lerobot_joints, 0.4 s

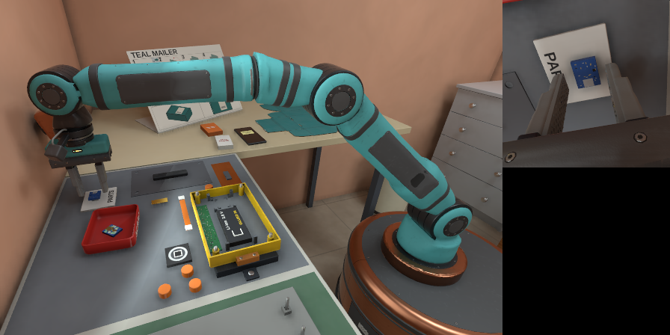R joints -30 44 49 0 88 81, 927 491 34, 0 0 -100, 78 63 0, 38. Base. Camera 414 875 395, 28 -83 -49, -94 -33 2
{"j1.pos": -29.5, "j2.pos": 43.5, "j3.pos": 48.6, "j4.pos": 0.2, "j5.pos": 87.7, "j6.pos": 80.5, "grip.pos": 34, "forward.pos": 0.0, "left.pos": 0.0, "turn_left.pos": 0.0}

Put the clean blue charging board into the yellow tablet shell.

{"j1.pos": -29.5, "j2.pos": 43.5, "j3.pos": 49.4, "j4.pos": 0.1, "j5.pos": 86.9, "j6.pos": 80.6, "grip.pos": 34, "forward.pos": 0.0, "left.pos": 0.0, "turn_left.pos": 0.0}
